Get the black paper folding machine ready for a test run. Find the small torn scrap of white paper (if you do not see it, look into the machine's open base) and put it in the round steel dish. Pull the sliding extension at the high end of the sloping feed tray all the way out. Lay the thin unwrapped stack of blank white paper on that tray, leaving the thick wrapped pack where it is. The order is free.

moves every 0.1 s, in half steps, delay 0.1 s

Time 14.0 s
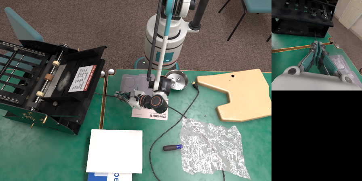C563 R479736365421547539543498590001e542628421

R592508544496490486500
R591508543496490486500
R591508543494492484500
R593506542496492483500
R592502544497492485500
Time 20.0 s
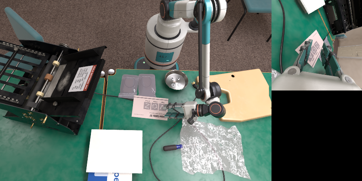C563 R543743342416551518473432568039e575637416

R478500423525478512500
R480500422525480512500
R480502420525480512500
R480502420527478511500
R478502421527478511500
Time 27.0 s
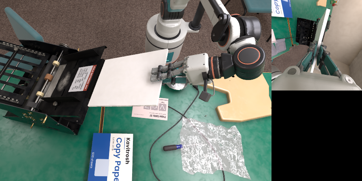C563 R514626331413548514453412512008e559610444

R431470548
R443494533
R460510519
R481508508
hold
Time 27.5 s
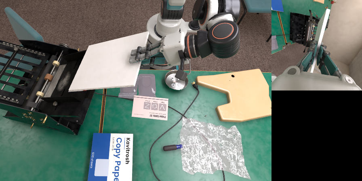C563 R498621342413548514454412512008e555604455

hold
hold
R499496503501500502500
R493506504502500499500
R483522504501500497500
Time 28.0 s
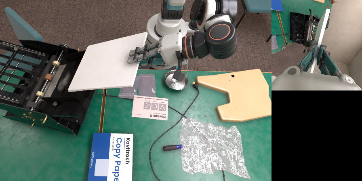C563 R497622342414548514453413512008e554604455

R473536506501498497500
R465542509
R462542511502500499500
R462542511
R457544512500502500500
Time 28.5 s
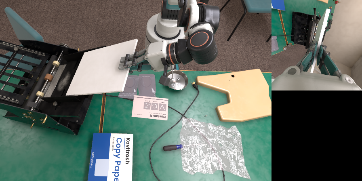C563 R488634344416552514449414511008e552603457

R450544514500500500500
R441542516499500498500
R433540518
R428540519500500500500
R428538519500500500500
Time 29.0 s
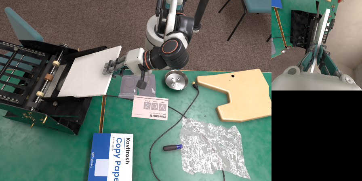C563 R472647348417554513447416512008e548603458

R433536518
R437534518500500500500
R447530514
R456524513
R463520510501502502500
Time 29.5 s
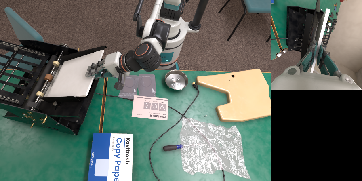C563 R454658352418556513446417512008e543603458

R468518509
R472516509
R477514508
R484508508
R493500504
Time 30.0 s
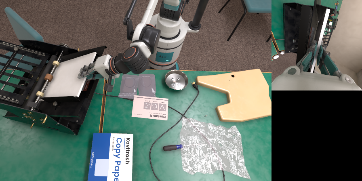C563 R445664354418556513445417513008e540604457

R499496503501500502500
hold
hold
R499496503499500498510
R497496502
hold
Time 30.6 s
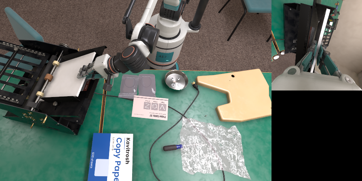C563 R445664354419557513444418513008e540604457

R501496502501500502500
R514490500
R527482497
R534476494
R537476494
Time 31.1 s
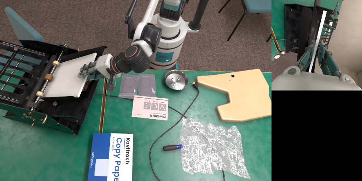C563 R448662353419557513445418513018e540604457

R542476494500500500503
R546474493500500500511
R550474493501502502500
R554482491502502503515
R549506491504506507500
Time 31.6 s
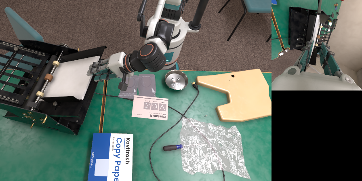C563 R461656351418556514446417513032e544603458

R538526496507508510500
R513532498506506508500
R491530504502504503500
R477524508
R473518511
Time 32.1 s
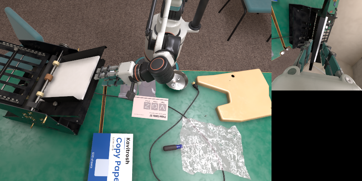C563 R465663349416550520451414512037e545605453

R475514509
R480510506
R488504503
hold
hold
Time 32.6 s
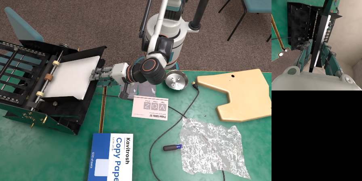C563 R460667351416551520451414512037e543606452

hold
hold
hold
R502496503
hold
hold
hold
R501498502500500500463
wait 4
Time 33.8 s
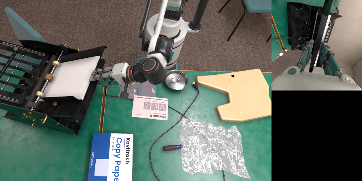C563 R460666351416551520451414512019e543606452

hold
R508490502
R523482499
R537474494
R546470493
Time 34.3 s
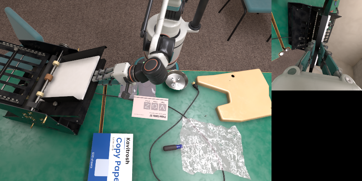C563 R462665350416551520451414512017e544606452

R548466492
R546468493
R537472494
R527478497
R519484499
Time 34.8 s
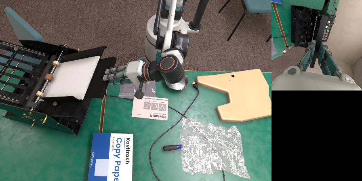C563 R474658347416550520451414512017e548605453

R514486500
R510488501
hold
R507490503
hold
hold
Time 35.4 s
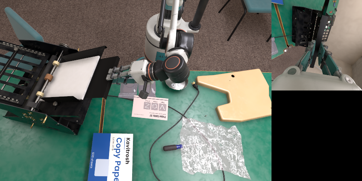C563 R477657347416550520451414512017e549605453

R502494503
R504494502500500500500
hold
hold
R501494502
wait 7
R499498503500500500521
hold
hold
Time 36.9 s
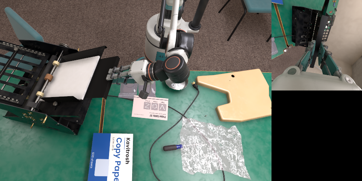C563 R477657347416550520451413512017e548605453

hold
R501498502
hold
R503496501
R514488500
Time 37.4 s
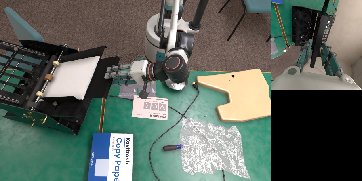C563 R477657347416550520451413512038e548605453

R531478496500500500503
R543470493
R547464491500502500515
R548456489
R549450491500500500507
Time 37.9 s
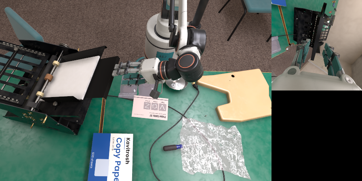C563 R487649344416550521451414512053e551605452

R543454493
R533462495
R517478496
R503492501
hold
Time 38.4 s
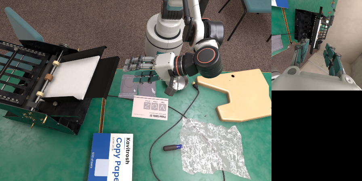C563 R496640342416550521451414512060e554606451

hold
hold
hold
hold
hold
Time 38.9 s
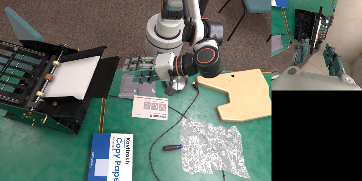C563 R496640342416550521451413512060e554606451

hold
hold
hold
hold
hold
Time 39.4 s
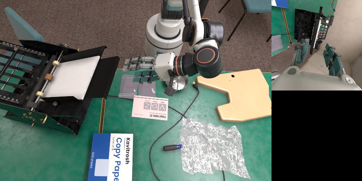C563 R496640342416550521451413512060e554606451

done
